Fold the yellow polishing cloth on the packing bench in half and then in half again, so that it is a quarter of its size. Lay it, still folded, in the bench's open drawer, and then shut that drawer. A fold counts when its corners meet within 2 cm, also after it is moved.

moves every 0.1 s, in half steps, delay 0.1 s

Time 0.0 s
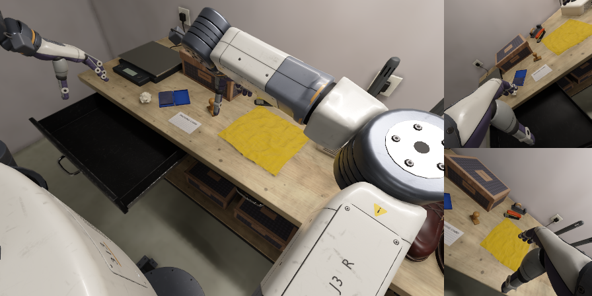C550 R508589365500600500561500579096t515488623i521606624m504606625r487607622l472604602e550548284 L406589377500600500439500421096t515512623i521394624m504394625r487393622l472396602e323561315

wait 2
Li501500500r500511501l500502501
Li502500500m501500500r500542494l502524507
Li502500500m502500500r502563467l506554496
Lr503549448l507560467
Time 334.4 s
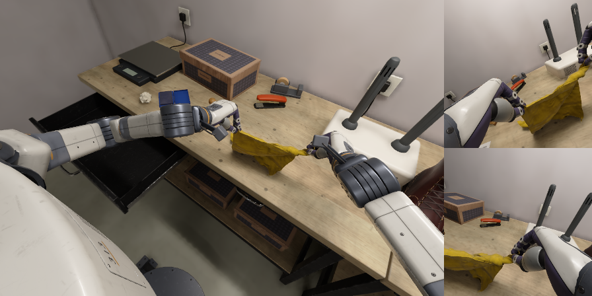C550 R567610341475585547558474577000t515543624i523553625m506554625r490543556l478542551e578575217 L515611363543589519449540424000t514460625i524452625m506451626r489457556l478458551e414622363

R501442504496500501500 L507440532487504502500e516458523
R501442504494500501500 L509440530487504502500
R501442504 L508440532487506502500
R501442506496502501500 L509440530486506501500
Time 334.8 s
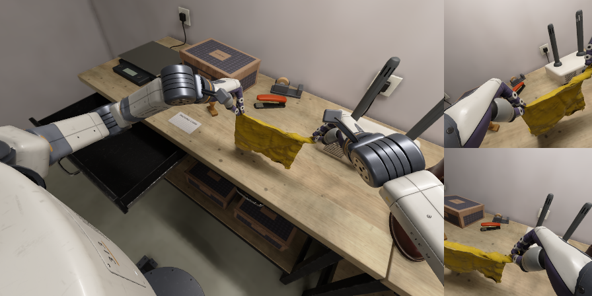C550 R567598342475586544559478578000t515543624i523553625m506554625r490543556l478542551e578569219 L516599370542591508446532422000t514460625i524452625m506451626r489457556l478458551e417613367

R499442506496502501500 L509440530486504501500
R499442504494500501500 L511440528486504501500
R501446504e497470516 L511442528487506502500
R501448504496500499500e497472516 L510444526490504500500
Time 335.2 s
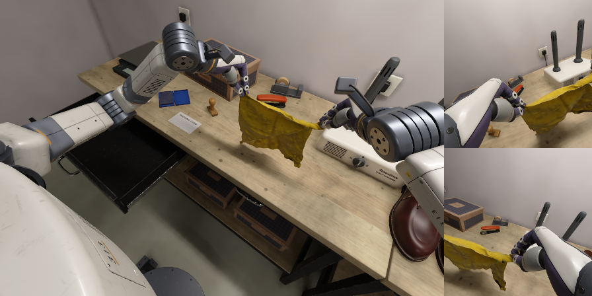C550 R567586342474588541559481578000t515543624i523553625m506554625r490543556l478542551e578564222 L518587375540591497443523421000t514460625i524452625m506451626r489457556l478458551e423605370

R501454504496502499500e497478516 L508454522490504500500
R500464502e497480508 L505464515492502501500
R500480502498500502500e497486504 L504480511496502501500
Re499496504 L501490504
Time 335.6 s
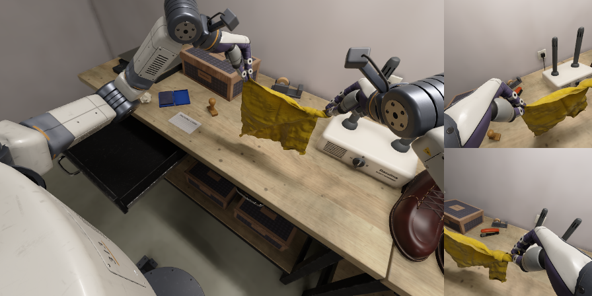C550 R567577343475588539560482578000t515543624i523553625m506554625r490543556l478542551e577559224 L520578379540591490440517422000t514460625i524452625m506451626r489457556l478458551e427598372

R502498500500500500500
hold
L500500500
hold
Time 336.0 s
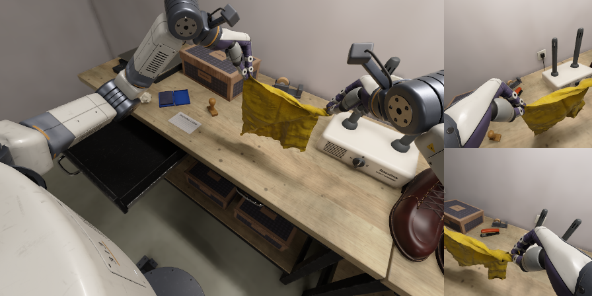C550 R567577343474588539560483578000t515543624i523553625m506554625r490543556l478542551e577559225 L520577380539591490440517422000t514460625i524452625m506451626r489457556l478458551e427597372

hold
hold
hold
hold
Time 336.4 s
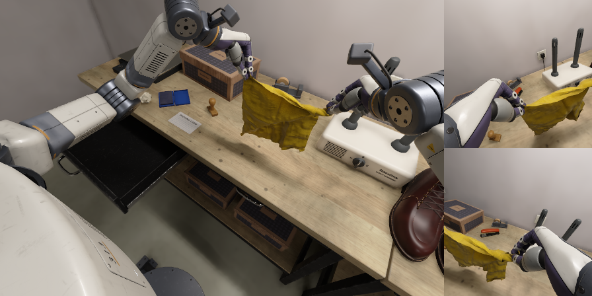C550 R567577343474588539560483578000t515543624i523553625m506554625r490543556l478542551e577559225 L520577380540591490440517422000t514460625i524452625m506451626r489457556l478458551e427597372

hold
hold
hold
hold
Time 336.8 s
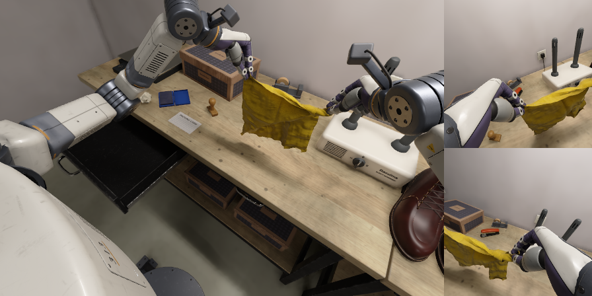C550 R567577343474588539560483578000t515543624i523553625m506554625r490543556l478542551e577559225 L520577380540591490440517422000t514460625i524452625m506451626r489457556l478458551e427597372

hold
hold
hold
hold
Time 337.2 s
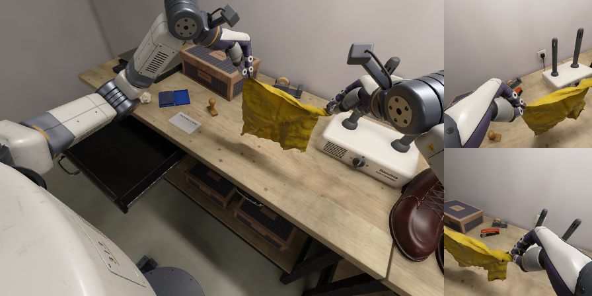C550 R567577343474588539560483578000t515543624i523553625m506554625r490543556l478542551e577559225 L520577380540591490440517422000t514460625i524452625m506451626r489457556l478458551e427597372

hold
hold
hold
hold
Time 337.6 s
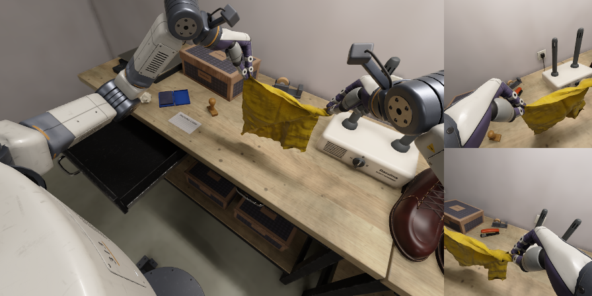C550 R567577343474588539560483578000t515543624i523553625m506554625r490543556l478542551e577559225 L520577380540591490440517422000t514460625i524452625m506451626r489457556l478458551e427597372

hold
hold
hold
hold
R496500501498508512500 L495500503
